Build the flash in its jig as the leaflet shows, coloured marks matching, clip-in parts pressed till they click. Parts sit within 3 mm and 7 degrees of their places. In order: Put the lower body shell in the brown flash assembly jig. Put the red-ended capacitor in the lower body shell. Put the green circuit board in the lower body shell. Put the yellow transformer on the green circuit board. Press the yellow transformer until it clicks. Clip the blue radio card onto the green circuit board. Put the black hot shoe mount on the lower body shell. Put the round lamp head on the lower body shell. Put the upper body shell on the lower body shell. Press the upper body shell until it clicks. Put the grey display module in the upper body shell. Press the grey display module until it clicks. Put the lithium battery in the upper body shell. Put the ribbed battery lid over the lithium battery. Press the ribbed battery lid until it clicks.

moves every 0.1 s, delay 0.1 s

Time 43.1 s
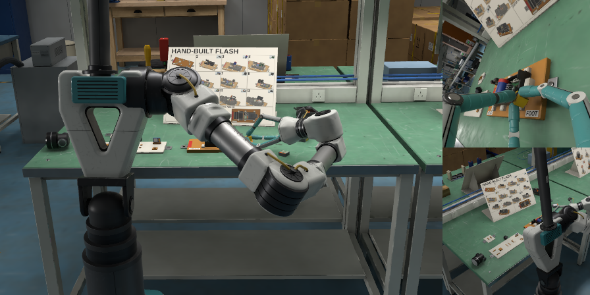C521 R524634637429533563525594479010t500493697i512504699m487504699e534620512

hold
R499501499501500501500e501500501
R500504498502500503500e500500500
R501507497503500504500e499500499
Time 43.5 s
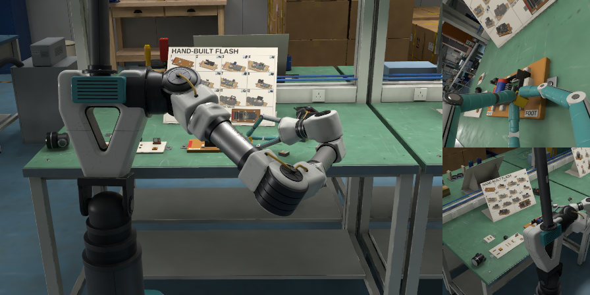C521 R524634637429532563524595479010t500493697i512504699m487504699e533620512

R501508497503501504500e500496498
R501507498e500495497
R500506499e503492498
R499504499e506490500
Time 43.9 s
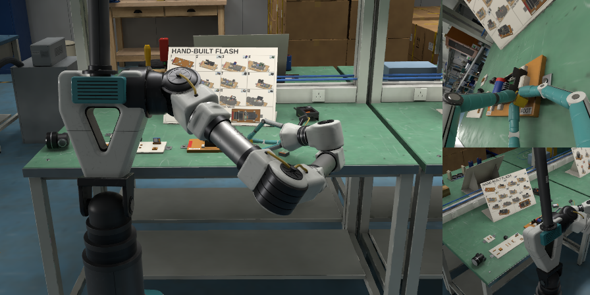C521 R524637637428527564520596481010t500493697i512504699m487504699e533619511

Re506490500
R499501499
R499500499i492499498m509499498
hold
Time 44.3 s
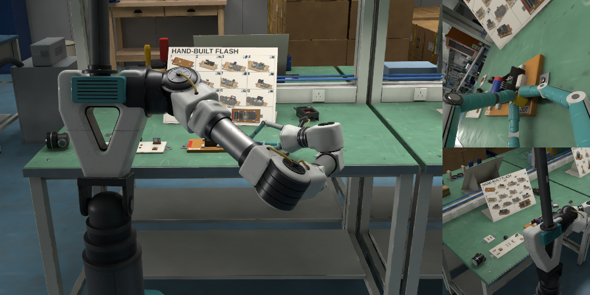C521 R524638637428527564520596481010t500492698i512503699m487503699e534616510

hold
Ri494500498m507500498
Ri498500499m502500499
Rt500499500i501500500m499500500
Rt500498500i501501500m499501500
Rt500498500i501502500m499502500
Rt500497500i502502500m498502500
Rt500496500i503502500m497502500
